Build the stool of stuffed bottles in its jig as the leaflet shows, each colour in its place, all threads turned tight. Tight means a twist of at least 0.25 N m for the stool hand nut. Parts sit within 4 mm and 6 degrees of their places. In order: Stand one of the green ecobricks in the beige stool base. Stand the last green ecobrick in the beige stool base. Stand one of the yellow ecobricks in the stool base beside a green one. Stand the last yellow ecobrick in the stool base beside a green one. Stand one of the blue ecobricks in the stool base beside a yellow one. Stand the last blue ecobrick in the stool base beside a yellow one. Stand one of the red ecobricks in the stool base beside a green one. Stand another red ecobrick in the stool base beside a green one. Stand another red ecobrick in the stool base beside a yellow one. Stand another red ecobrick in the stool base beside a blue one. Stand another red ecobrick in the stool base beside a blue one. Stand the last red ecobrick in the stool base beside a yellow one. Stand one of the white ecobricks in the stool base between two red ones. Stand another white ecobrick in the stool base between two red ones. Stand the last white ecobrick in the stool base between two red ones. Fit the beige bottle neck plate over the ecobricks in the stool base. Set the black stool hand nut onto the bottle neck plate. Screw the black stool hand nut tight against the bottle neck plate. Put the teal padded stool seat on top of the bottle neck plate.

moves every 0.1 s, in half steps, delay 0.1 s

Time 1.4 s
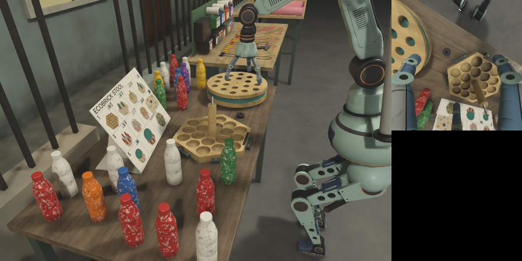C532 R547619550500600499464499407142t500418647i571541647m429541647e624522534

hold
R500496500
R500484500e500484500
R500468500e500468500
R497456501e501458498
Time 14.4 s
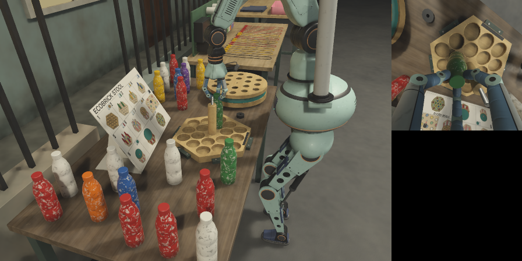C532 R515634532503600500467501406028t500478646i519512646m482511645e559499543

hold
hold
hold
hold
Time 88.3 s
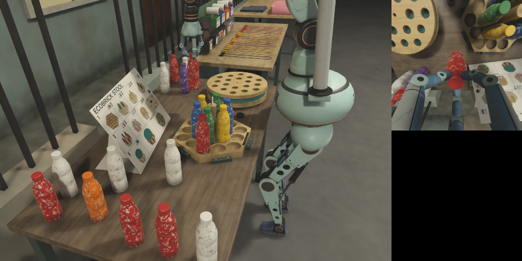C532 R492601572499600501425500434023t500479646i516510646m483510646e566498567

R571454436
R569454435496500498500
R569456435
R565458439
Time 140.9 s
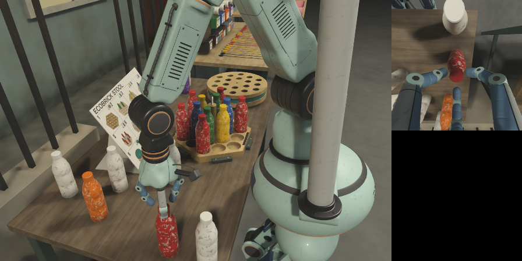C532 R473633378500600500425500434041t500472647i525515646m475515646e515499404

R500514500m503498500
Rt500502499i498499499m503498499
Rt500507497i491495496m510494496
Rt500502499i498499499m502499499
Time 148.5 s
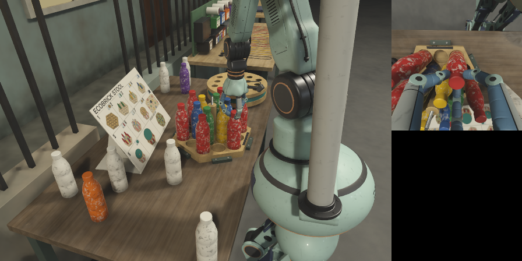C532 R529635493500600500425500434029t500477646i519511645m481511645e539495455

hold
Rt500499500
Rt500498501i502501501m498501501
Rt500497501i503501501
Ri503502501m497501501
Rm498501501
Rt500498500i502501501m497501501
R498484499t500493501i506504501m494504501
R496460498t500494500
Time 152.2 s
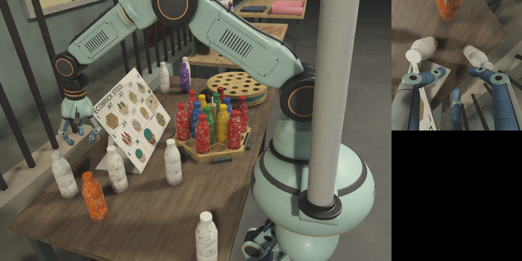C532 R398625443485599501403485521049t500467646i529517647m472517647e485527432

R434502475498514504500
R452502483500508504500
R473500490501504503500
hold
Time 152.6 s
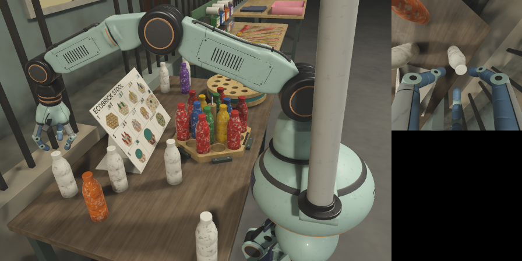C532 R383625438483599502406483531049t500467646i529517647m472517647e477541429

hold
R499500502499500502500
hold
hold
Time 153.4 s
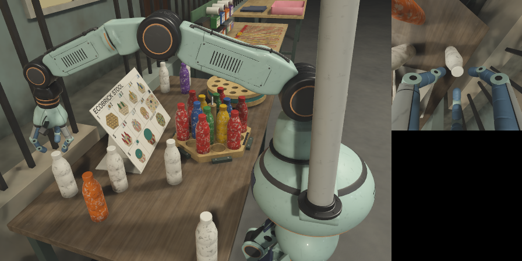C532 R382628437482598502407483532049t500467646i529517647m472517647e476543429

R494536499i496497500m505497500
R496532500t500505500i496498500m505497500
R497524501i496498500m505497500
R497514501t500504500i496498500
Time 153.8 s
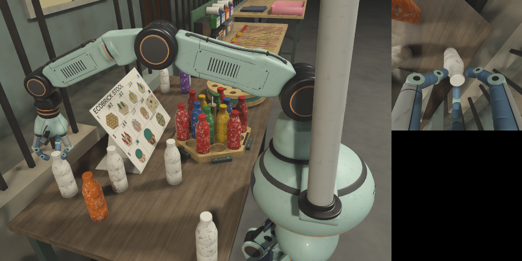C532 R380635437483599502407483532037t500474646i524514647m477513647e474549428

Rt500504499i494497498m506497498
Rt500501500i498499500m501500500
Rt500504499i494497498m507496497
Rt500509496i489494495m512493494
Rt500507497i491495496m510494495
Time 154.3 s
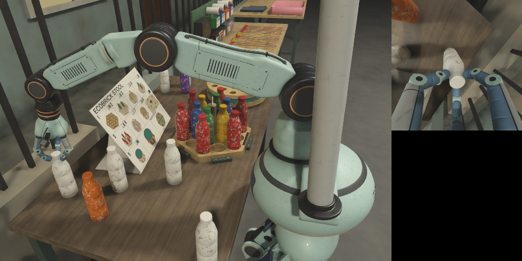C532 R380636437483599502407483532028t500477646i520511646m481511646e473550429

Rt500508497i490494495m511494495
Rt500509497i488493495m513493494
Rt500510496i487493494m514492493
hold
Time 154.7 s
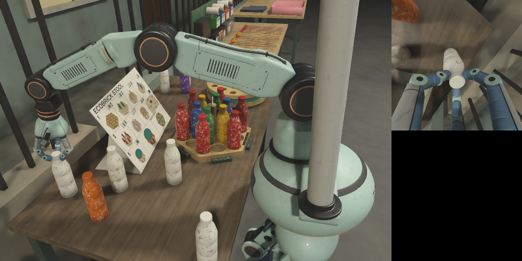C532 R380636437483599502407483532025t500479646i518510645m483510646e473550429

R502496501t500511495i486493493m515492492
R504474500
R507446499i485492492
R517418502t500512495m516491492
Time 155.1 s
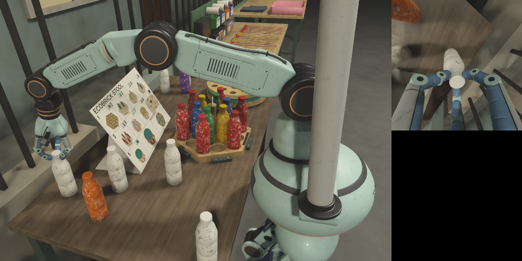C532 R380634437483599502407483532024t500479646i518510645m483510646e474548429

R528402506t500513494i484491491m517490491
R542396511t500514493i482490490m519489489
R553404515i481490490
R565412519
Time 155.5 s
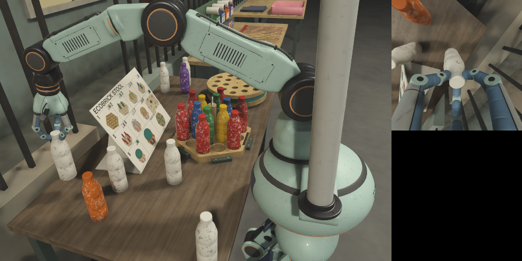C532 R386614438483598502407483532024t500479645i518510645m483509646e481533429

R574420522
R581428528
R584434534
R582442542
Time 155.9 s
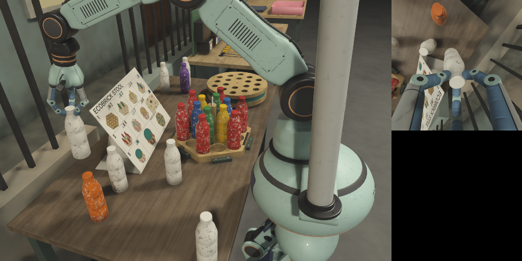C532 R402597444482598502407482531024t500480645i518510645m483509646e496513430

R583450552
R583462561
R581472569
R577482576
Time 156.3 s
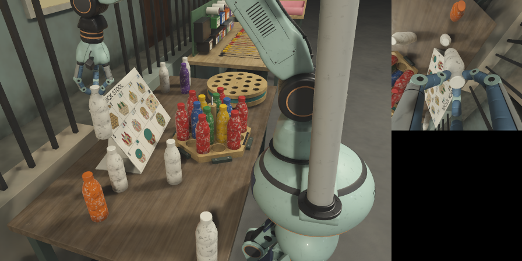C532 R421586454482598502407482532024t500480645i518510645m483509646e512501433

R574492581
R572496585
R571498586
R571498584
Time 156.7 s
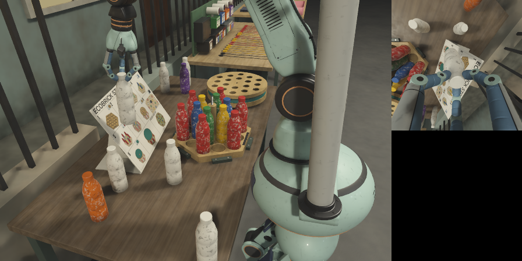C532 R437584472482598502407483532024t500480645i518510645m483509646e523495436

R571500584
R572498585
R571500584499502497500
R571500584
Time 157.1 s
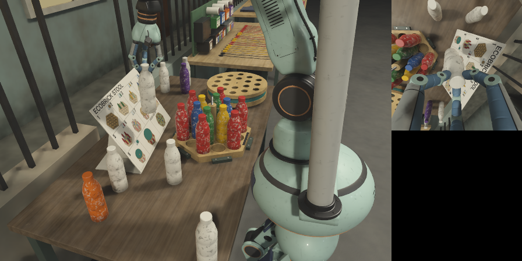C532 R453583491482598502407482531024t500480645i518510645m483509646e529494440

R571500586
R574498586
R570500581
R565500578
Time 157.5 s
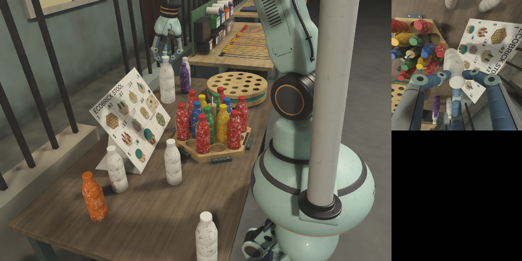C532 R469583510483598501407483532024t500480645i518510645m483509646e532494446

R558500570
R541500550
R528498533
R515498515
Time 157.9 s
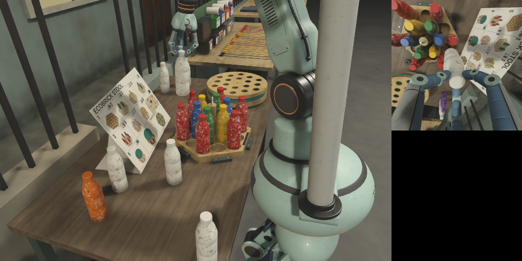C532 R481583525483598501407483532024t500480645i518510645m483509645e534496453

hold
hold
hold
Rm520490489
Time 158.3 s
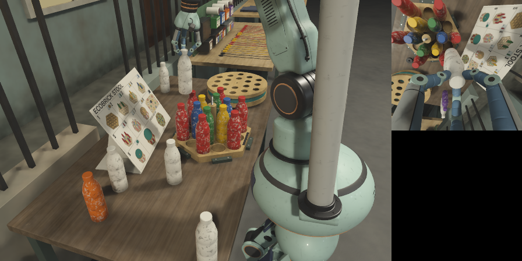C532 R483583527483599502407483532024t500480645i518510645m483509646e534496454

R500500500
hold
hold
R500520500
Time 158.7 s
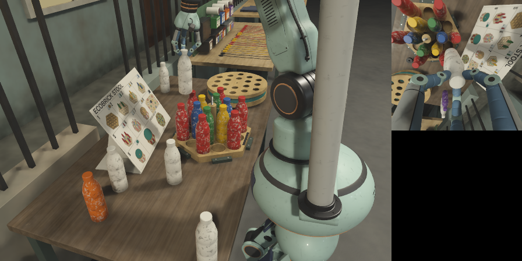C532 R483583527483599502407483532024t500480645i518510645m483510646e534496454

R501544498
R500566500501500498500
R500582500
R501592498
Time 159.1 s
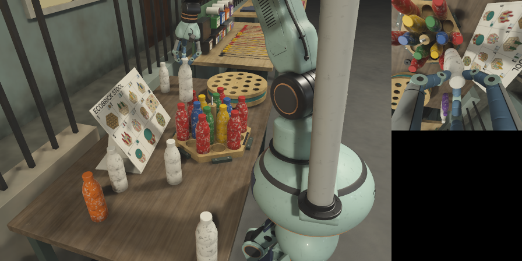C532 R483595527484599502407484532024t500480645i518510645m483510646e533498456

R501596498
R500594500
R500590500
R503580499
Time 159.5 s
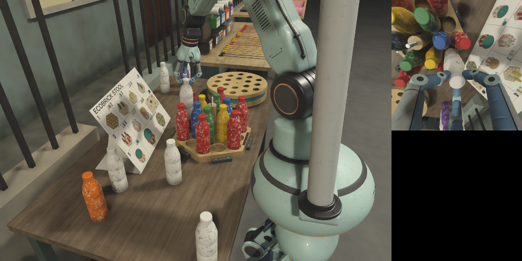C532 R483616527484599502407484532024t500480645i518510645m483510646e528503463

R503566499
R501554498
R500540500
R500530500
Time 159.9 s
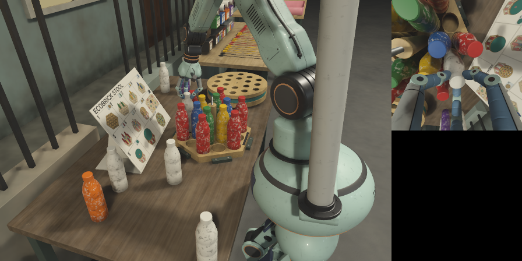C532 R483630526484599502407484532024t500480645i518510645m483510646e524509469

R501524498
R500514500
R500504500
hold
hold
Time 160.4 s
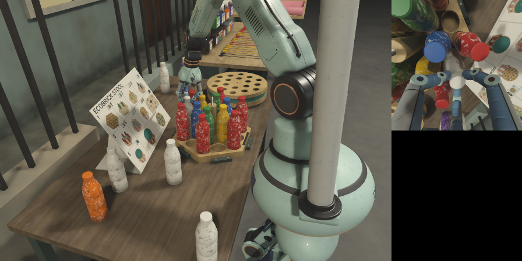C532 R483634527484599502407484532024t500480645i518510645m483510646e523512472

R500500500
hold
hold
R500500500
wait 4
Rt500510496i486493493m514492493
R500502500t500503499i496498498m504498498
R501504498t500499500i501501500m499501500
Rt500497500i503501500m497502500
Rt500497500i502501500m498501500
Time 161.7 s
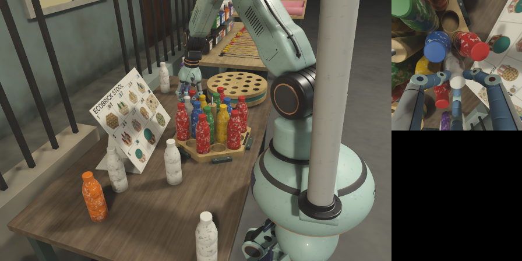C532 R483634527484599502407484532026t500479645i519511645m482511646e523512472

hold
hold
hold
Rt500501500
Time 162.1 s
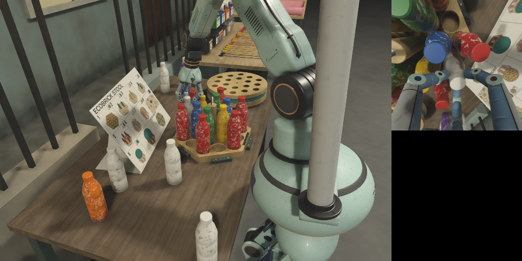C532 R483634526484599502407484532031t500476645i521512645m480512646e523512472

hold
hold
R496474498t500493500i506503500m493504500
R493450492t500491501i507504501m492504501
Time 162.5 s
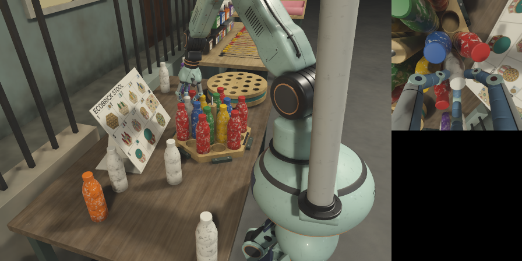C532 R483634526484599502407484532030t500477645i521512645m480512646e523512472

R484446475501496498500
R469454456499494497500t500495501
R454472439499488497500i502501500m498501500
R442492426500484496500
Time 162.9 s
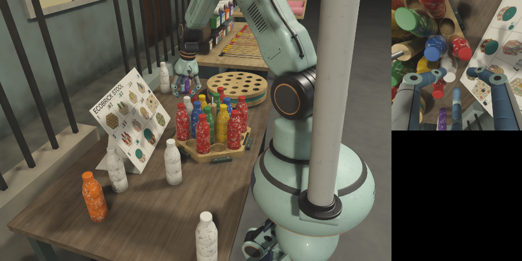C532 R479624521485599502406485530046t500469646i527516646m473516647e524506464

R439502419501484494500i501501500
R439502415500484496500
R437502414500484496500
R436504413498484495500
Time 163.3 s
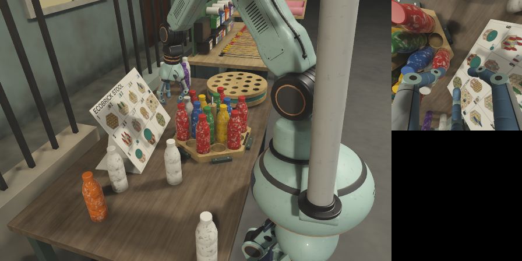C532 R466623503488599501402488518049t500467646i528516646m472516647e519504456

R436504413498484495500
R437504414499484497500
R437504414499484497500
R437504414500484496500
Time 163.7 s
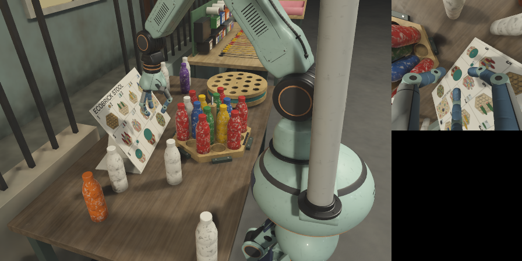C532 R453624484492600500400492506049t500467646i528516646m472516647e512505448

R437504414500484496500
R437504414500484496500
R437504411500484496500
R439502415499486497500
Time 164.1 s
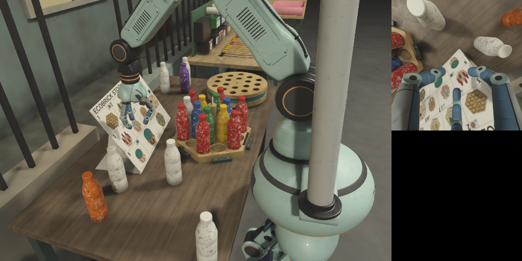C532 R439624465496600500400496494049t500467646i528516646m472516647e504508441

R443502421499486497500
R450504432499488497500
R464504449499490497500
R477502467
